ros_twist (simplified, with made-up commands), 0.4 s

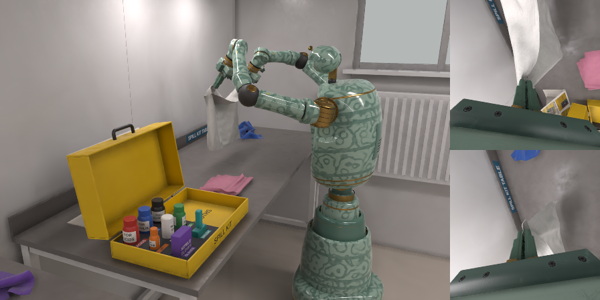R 592 -95 362, 57 -1 -82, -82 6 -56, 3. L 594 192 413, 56 -1 -83, -67 59 -45, 2. Base. Camera -252 1864 667, 41 -86 -30, -90 -43 -1

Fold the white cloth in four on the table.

right_twist: {linear: {x: 0.158, y: -0.001, z: 0.042}, angular: {x: -0.02, y: -0.33, z: 0.04}}
right_gripper: {position: 0.001}
left_twist: {linear: {x: 0.156, y: 0.001, z: 0.042}, angular: {x: -0.12, y: -0.32, z: 0.16}}
left_gripper: {position: 0.001}
cmd_vel: {linear: {x: 0.000, y: 0.000}, angular: {z: 0.000}}
